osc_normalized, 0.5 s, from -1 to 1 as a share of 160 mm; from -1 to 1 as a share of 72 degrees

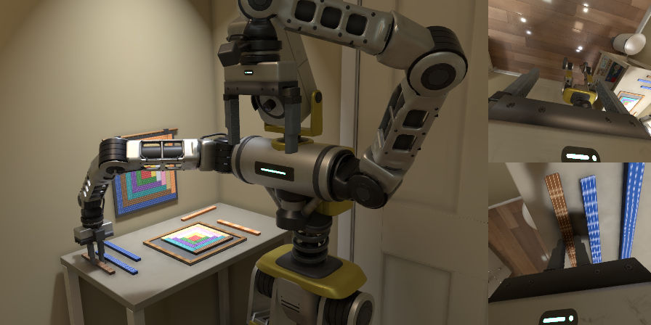R 271 -623 21, 0 0 -100, -100 2 0, 19. L 359 184 510, 0 0 -100, 0 -100 0, 110. Base. Camera 851 624 628, -70 -68 -22, -69 72 -3

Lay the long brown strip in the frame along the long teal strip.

[-0.415, 0.187, 0.166, -0.001, 0.062, 0.009, 1.00, 0.000, 0.000, 0.000, 0.000, 0.000, 0.000, -1.00, 0.000, 0.000, 0.000]
